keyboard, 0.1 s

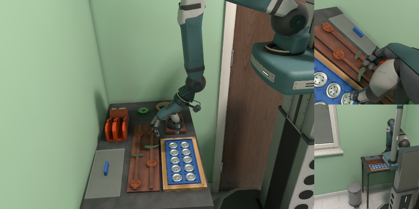R 4 622 825, -1 100 -2, -100 -1 -5, 64, tips 15 7 124, 24 85 126, 6 87 125. Base. Camera 1550, -3 51 86, 100 6 0

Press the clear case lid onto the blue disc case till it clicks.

> a22 r1 s9 x21 thumb 0 3 0 index 0 -4 0 middle 0 -5 0
